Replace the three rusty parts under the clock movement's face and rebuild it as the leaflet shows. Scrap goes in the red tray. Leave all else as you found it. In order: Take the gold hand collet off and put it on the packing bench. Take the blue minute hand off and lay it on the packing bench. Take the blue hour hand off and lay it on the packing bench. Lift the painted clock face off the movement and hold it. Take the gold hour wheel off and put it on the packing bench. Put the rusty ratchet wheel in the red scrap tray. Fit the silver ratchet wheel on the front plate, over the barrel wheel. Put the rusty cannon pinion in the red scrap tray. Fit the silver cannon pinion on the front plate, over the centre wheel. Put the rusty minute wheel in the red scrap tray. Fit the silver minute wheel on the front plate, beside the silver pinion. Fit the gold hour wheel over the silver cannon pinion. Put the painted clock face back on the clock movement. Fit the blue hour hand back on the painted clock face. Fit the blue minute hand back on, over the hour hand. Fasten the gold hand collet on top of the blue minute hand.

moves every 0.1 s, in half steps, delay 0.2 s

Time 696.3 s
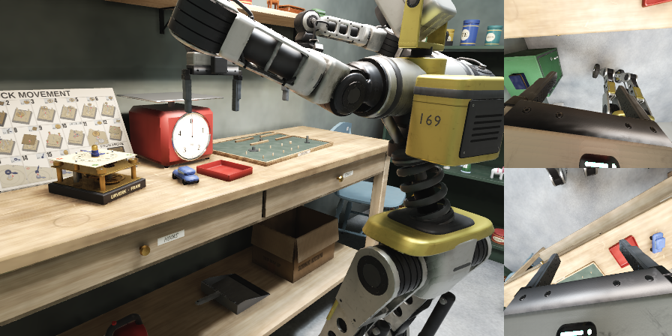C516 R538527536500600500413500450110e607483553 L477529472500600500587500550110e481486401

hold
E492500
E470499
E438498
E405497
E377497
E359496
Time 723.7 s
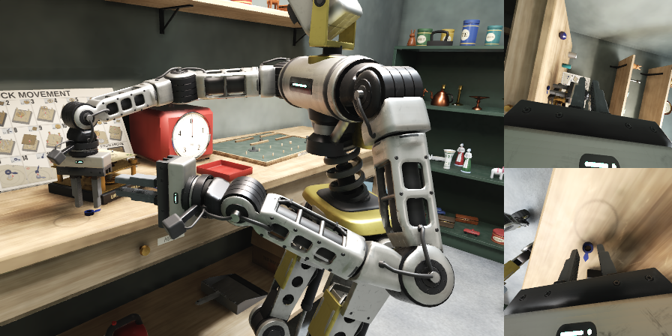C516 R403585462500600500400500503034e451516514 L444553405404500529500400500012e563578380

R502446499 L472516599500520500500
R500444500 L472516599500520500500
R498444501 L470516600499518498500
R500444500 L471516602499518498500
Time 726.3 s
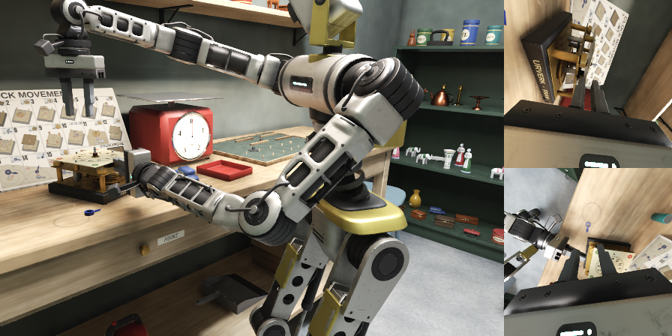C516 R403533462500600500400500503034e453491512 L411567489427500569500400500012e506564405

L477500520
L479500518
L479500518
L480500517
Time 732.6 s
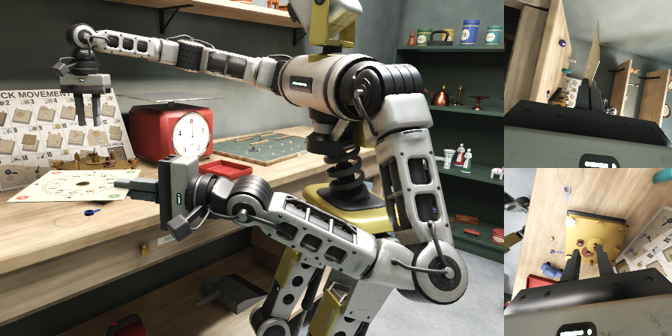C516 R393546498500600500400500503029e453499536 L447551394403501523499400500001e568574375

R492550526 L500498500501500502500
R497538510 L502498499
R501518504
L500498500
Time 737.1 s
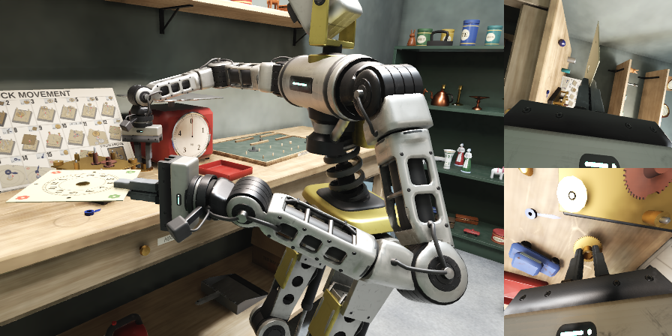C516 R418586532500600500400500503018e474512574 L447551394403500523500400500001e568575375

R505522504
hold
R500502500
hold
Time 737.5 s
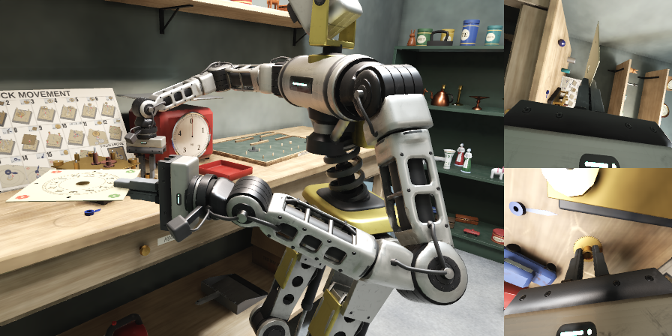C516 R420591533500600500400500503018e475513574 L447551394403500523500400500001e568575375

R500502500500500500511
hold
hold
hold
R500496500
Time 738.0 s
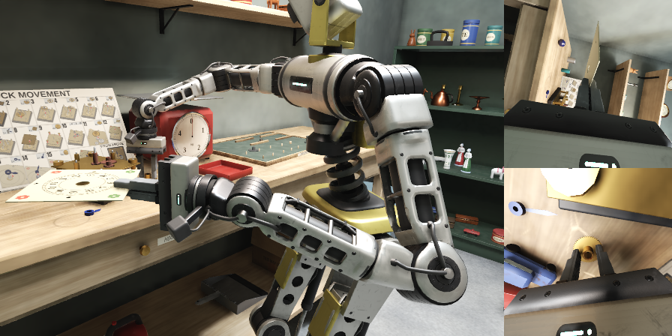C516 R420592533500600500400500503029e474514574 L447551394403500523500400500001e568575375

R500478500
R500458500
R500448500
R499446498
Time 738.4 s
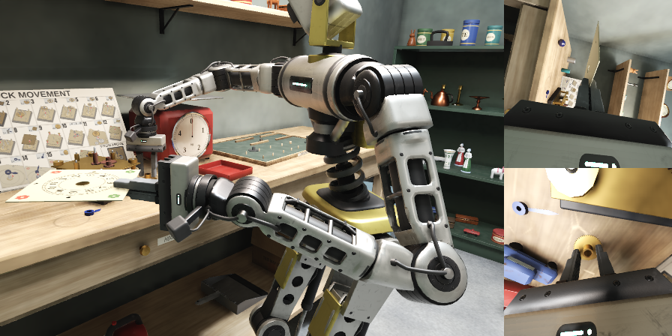C516 R420587533500600500400500503029e475512575 L447551394403500523500400500001e568575375

R496442491
R491440482
R482436466
R474438452
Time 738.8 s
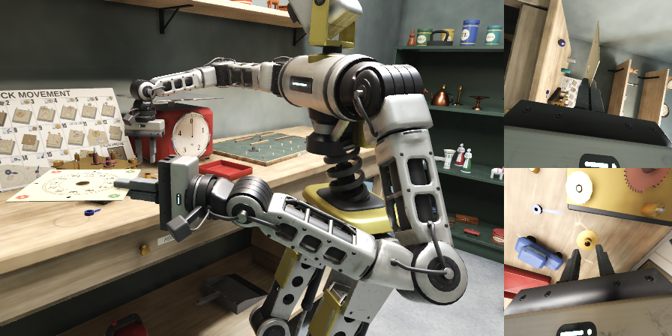C516 R419575531500600500400500503029e475510575 L447551394403500523500400500001e568575375

R467440437e457472452
R464442432
R461444429
R461448429
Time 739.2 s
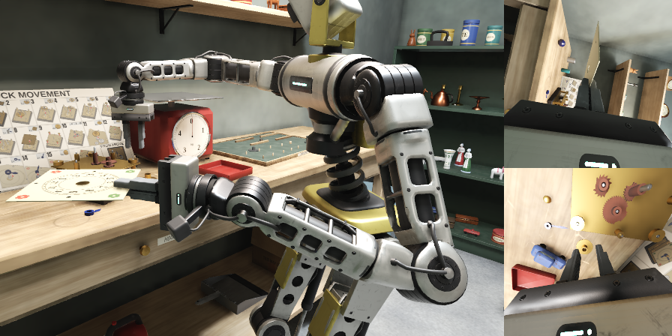C516 R412562519500600500400500503029e467504565 L447551394403500523500400500001e568574375

R463456428
R467472432
R475504454
R485530476
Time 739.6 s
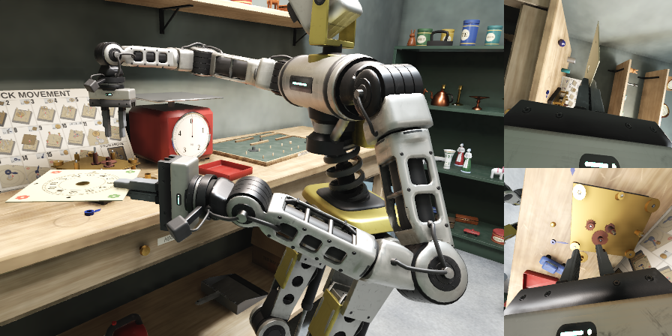C516 R404552504500600500400500503029e458501551 L447551394403500523500400500001e568574375

R494528492
hold
hold
hold
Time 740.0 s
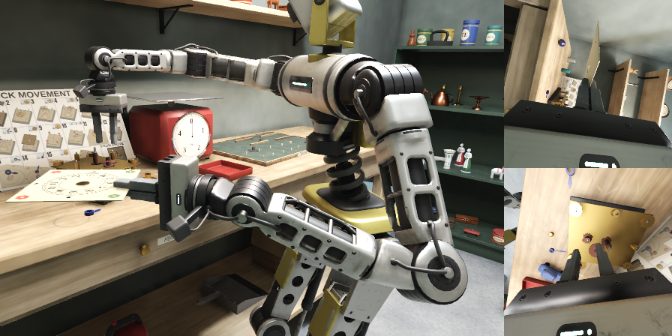C516 R402557500500600500400500503029e456502547 L447551394403500523500400500001e568574375

R500500500
hold
R501500502
hold
R500502500500500500495
R500514500
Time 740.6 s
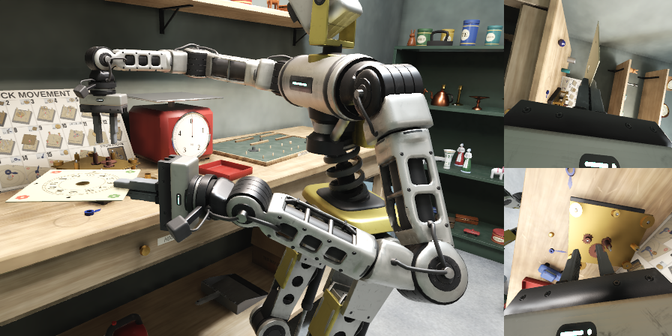C516 R402557500500600500400500503029e457502548 L447551394403500523500400500001e568574375

R500528500
R500536500
R500536500
R500536500
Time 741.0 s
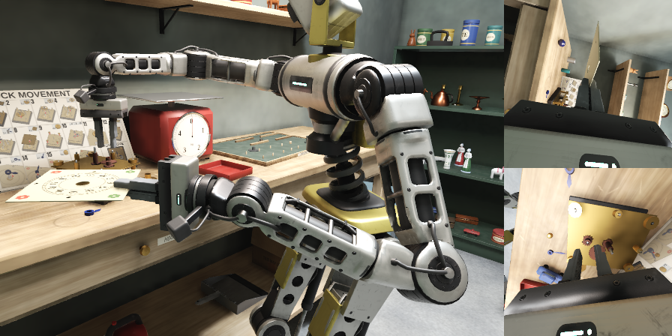C516 R402562500500600500400500503024e456504548 L447551394403500523500400500001e568574375

R500534500
R502534499
R500530497
R499518498
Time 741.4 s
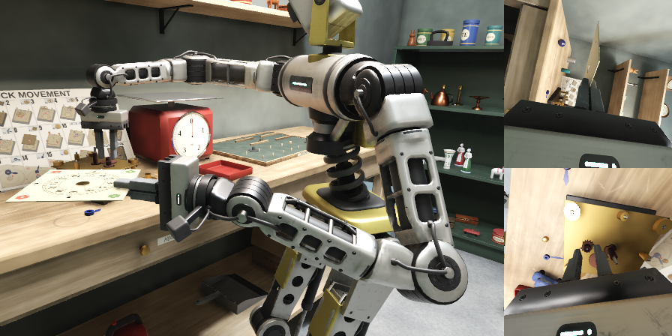C516 R402570500500600500400500503024e456508547 L447551394403500523500400500001e568574375

hold
hold
hold
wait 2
R501498502
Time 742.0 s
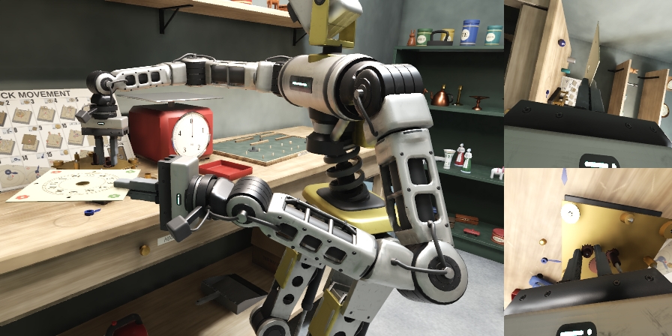C516 R402572500500600500400500503024e456509547 L447551394403500523500400500001e568574375

hold
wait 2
R500500500500500500476
hold
hold
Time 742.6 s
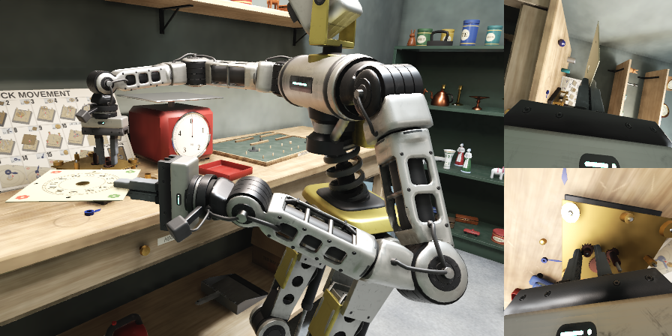C516 R402572500500600500400500503013e456509547 L447551394403500523500400500001e568574375

R499498498
R499486498
R499466498
R499450496
R500448490
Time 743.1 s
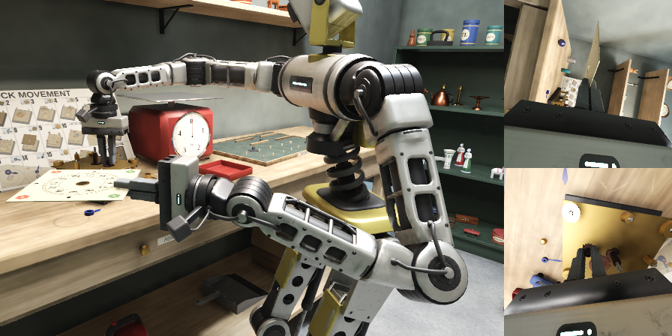C516 R402570500500600500400500503012e456507547 L447551394403500523500400500001e568574375

R505468476e496478485
R506496461
R505512464
R503510480
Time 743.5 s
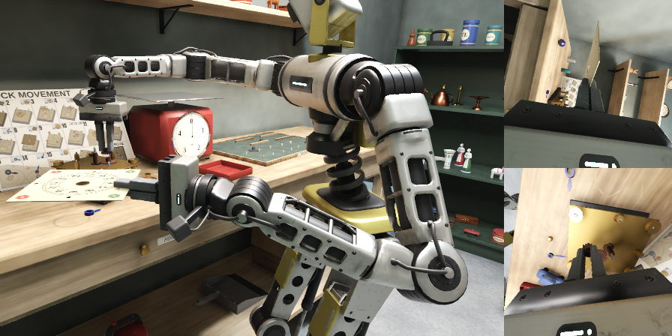C516 R402561496500600500400500503012e455504544 L447551394403500523500400500001e568574375

hold
hold
hold
B498500502
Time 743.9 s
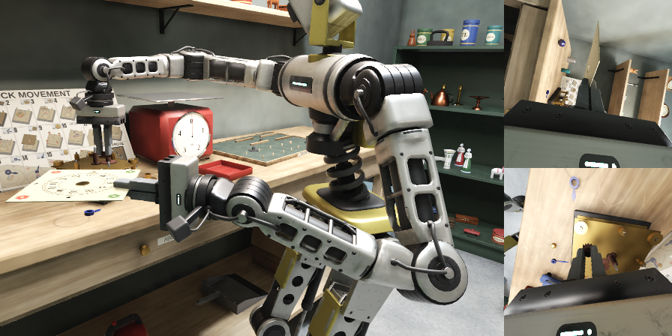C516 R403563493500600500400500503012e455504543 L447551394403500523500400500001e568574375

B493500507
B484500514
B475500522
R502496499 B466499529
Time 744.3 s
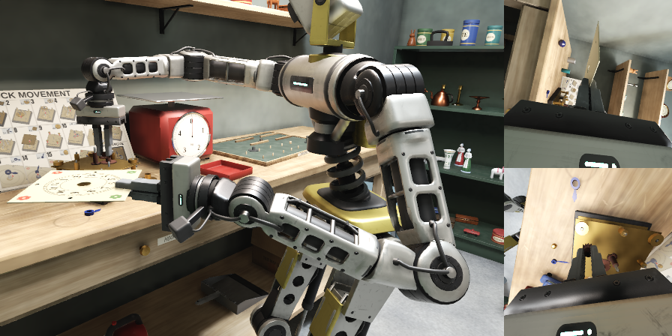C516 R404563491500600500400500501012e456504542 L449551393402500522500400500001e573574376

B459498536
R502498499 L503496501 B452498541
B446498547
B441497551
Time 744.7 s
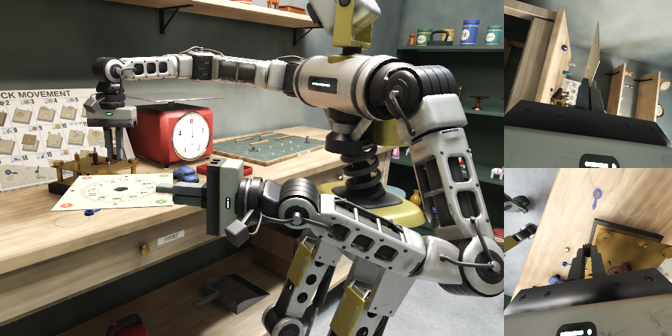C516 R417563482500600500400500492012e465504537 L472551389401500512500400500001e599574385

L503498501 B437497555
B434497558
B431496561
R502500499 B429496562
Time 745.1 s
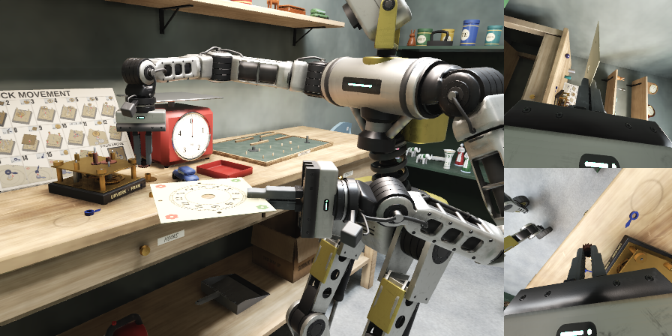C516 R441563470500600500403500476012e480504531 L510551387400500497500400500001e637574403

R500500500 B429496562
B430496561
L500498500500498502500 B432496559
B435496557
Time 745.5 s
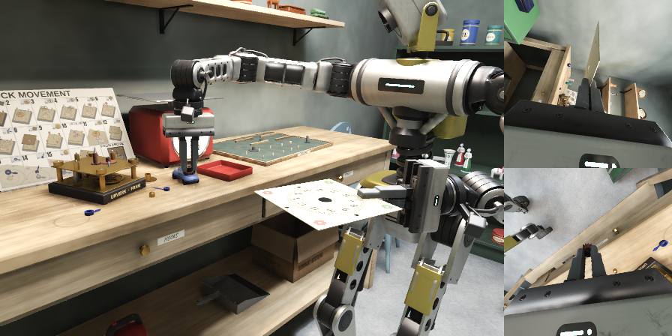C516 R472563461500600500409500459012e499504528 L555551392402500478500400500001e677574432

B439497553
B444497549
B450498544
R498500502 L496498500 B456498539
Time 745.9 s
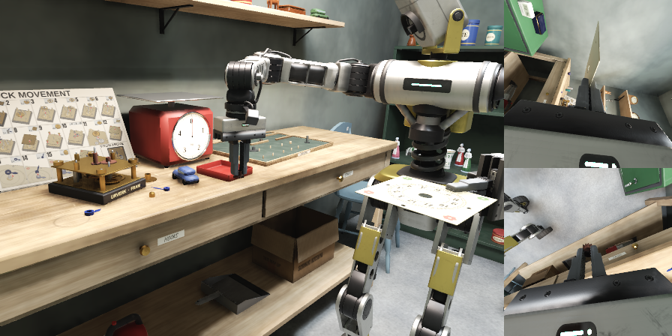C516 R503563458500600500418500443012e515504529 L598551405409500460500400500001e705575463

B463499532
B471500525
B480500518
R498502500 L496500498 B488500511
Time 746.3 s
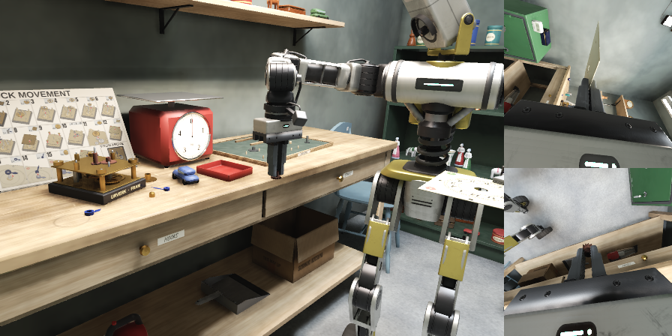C516 R519563459500600500424500435012e525504530 L617550415413500451500400500001e721575484

B496500502
L498498500498502500500 B500500491
B501500477
R500500502 L498498502 B500500462
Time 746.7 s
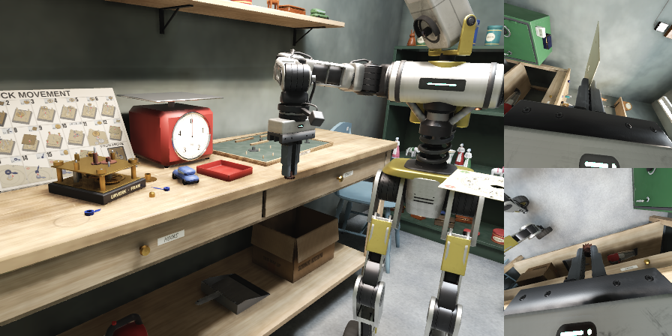C516 R523563460500600500425500434012e526504532 L622551418414500449500400500001e723575487

R498498504 B499500449
R498498504 L498498502 B499500439
B500500432
R500500502 L498498502 B500500428
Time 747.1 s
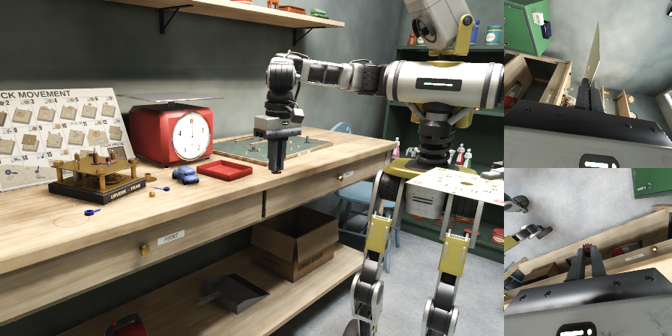C516 R513563476500600500418500443012e525504550 L606551422408500461500400500001e714575476

B500500427
B500500428
L502498500 B500500433
B500500442
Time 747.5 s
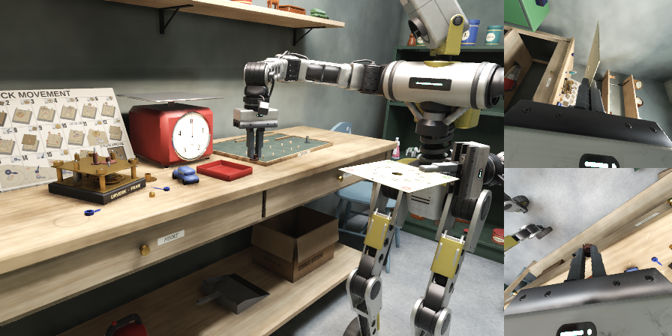C516 R501563507500600500407500462012e529504577 L580551434402500482500400500001e696575464

B500500453
R501500497 L502498499 B500500466
B500500480
R501498497 L504498498
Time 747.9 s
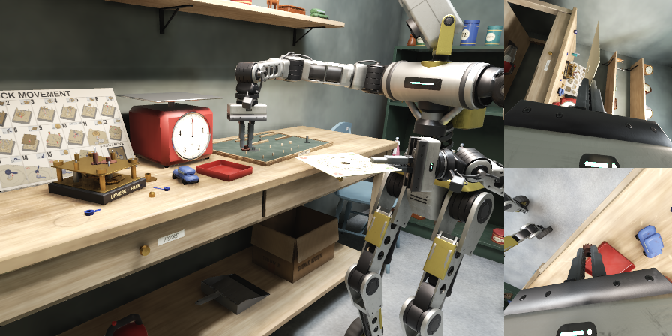C516 R496563532500600500402500478012e535504594 L563551447400500498500400500001e684575458

R501498497
hold
hold
hold
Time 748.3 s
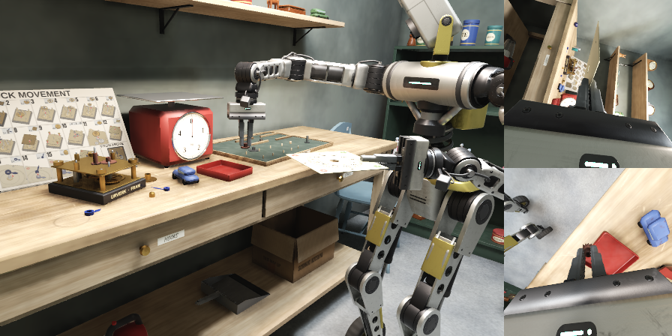C516 R496563534500600500402500480012e535504595 L561551448400500500500400500001e683574457

R491508524
R481516550
R470524570
R467528578
